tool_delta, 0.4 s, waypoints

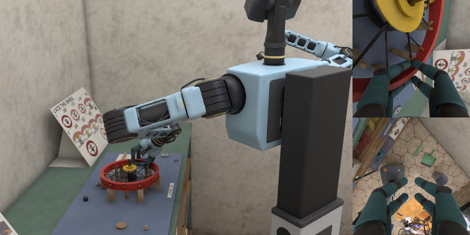R 402 350 1558, 0 100 0, 80 0 59, 13, tips 19 -14 131, 19 15 131, -19 15 131, -19 -14 131. L -165 598 1358, -60 72 33, -67 -69 28, 1, tips 19 9 130, 19 -8 130, -19 -7 129, -19 6 129. Base. Camera 683, -1 30 95, 100 2 0

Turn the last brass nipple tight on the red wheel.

R500500500500500500501t500501500i500500500m500499500 L501501501507499496499t500491496i500515493m500514493r500485493 B500500500
